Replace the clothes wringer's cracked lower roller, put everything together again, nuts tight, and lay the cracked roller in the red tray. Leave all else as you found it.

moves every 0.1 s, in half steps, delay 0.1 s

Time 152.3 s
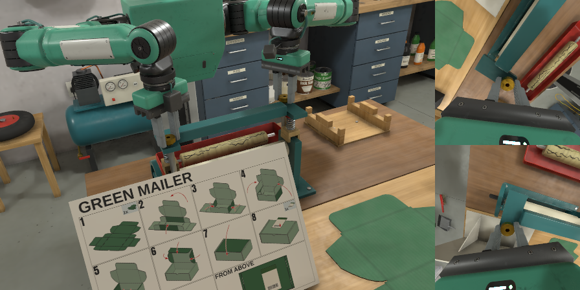C531 R464596421499600500580500560029e381547463 L535595465501600500440501580028e588555540

R499500502500610500500 L499498502502610501500
R499500502500608500500 L499498502502610501500e496508494
R499500502500608500500 L499498502500608500500
R499500502500610500500 L499498502500608500500
R499500502500610500500e506488502 L499498502502610501500e496504499
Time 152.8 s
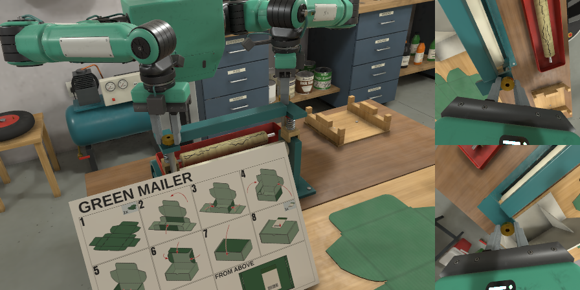C531 R464596421499600501590501456029e382545463 L535595465501600500543500590028e588558540

R499500502498608499500 L499498502502610501500
R497500501498608499500 L499498502500610500500
R497500501500610500500 L499498502500610500500e496506494
R499500502500602500500 L499498502500602500500
R499500502498566499500 L499498502500564500500
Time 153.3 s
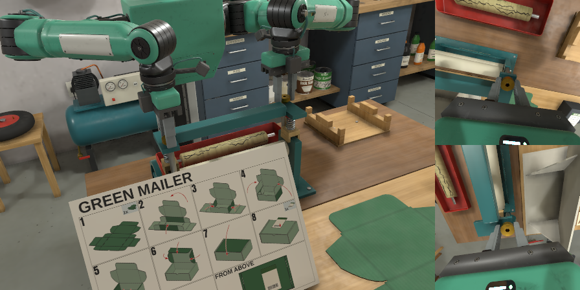C531 R464596421499600501522501403029e382541464 L535595465501600500598499522028e588558540

L499498502500524500500
hold
R497500501500500500500
L499498502500500500500
hold
R499500502500498500510 L499498502500500500510
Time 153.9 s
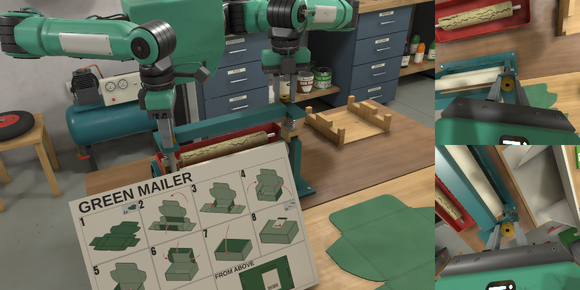C531 R464596421499600501503501400029e382541464 L535595465501600500600499503028e588559539

R499500502500498500509
R499498502
hold
R499494504498496499500 L500496504500496500500
R499484504500478500500 L501486503500476500500
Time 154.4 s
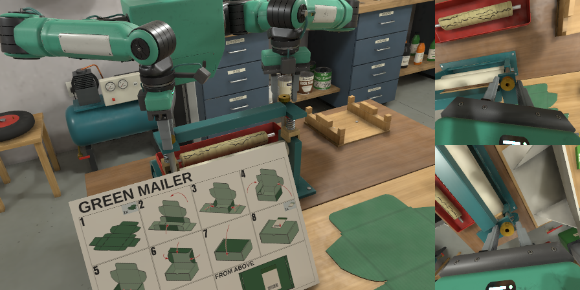C531 R464596421499600500504500400038e382541464 L535595465501600500600499504038e588559539

R499474502500452500500 L499476502500452500500
R501478503500420500500 L499480502498422499500e496484499
R499490502500396500500 L499490502498396499500e499486502
R499498502500384500500 L499496502500384500500e498494499
R499500502500382500500 L499500502500382500500
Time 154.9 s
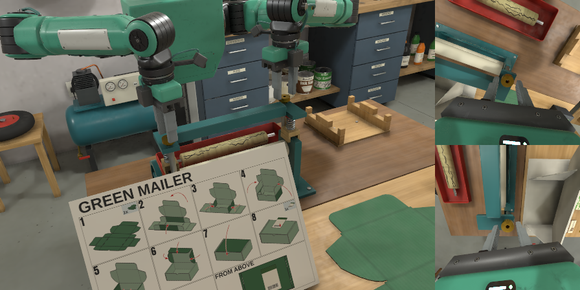C531 R464593421499600501571501430038e382542464 L535592465501600499570500571038e588556540

R499498502500382500500 L499500502500382500500e498494499
R499498502500382500500 L499498502500380500500
R499498502498380499500e505506498 L499496502500380500500
R499498502498380499500 L499498504500382500500
R499496502500382500500 L499498504500382500500e498494499
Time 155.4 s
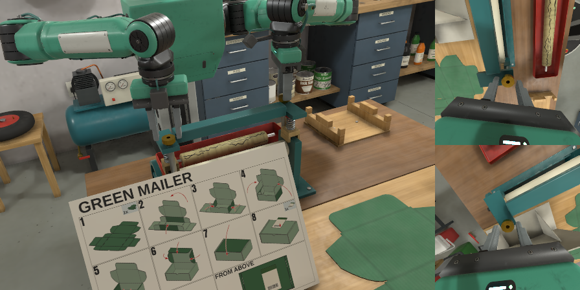C531 R464593420499600500595500530038e382544463 L535592465501600500470500595038e587554540

R500500504500382500500 L499498502500382500500
R501498503500382500500 L499498502500382500500e496488499
R499498502500382500500 L501500503500382500500
R499498502500382500500 L501498503498382499500
R499498504500380500500 L499498502498380499500
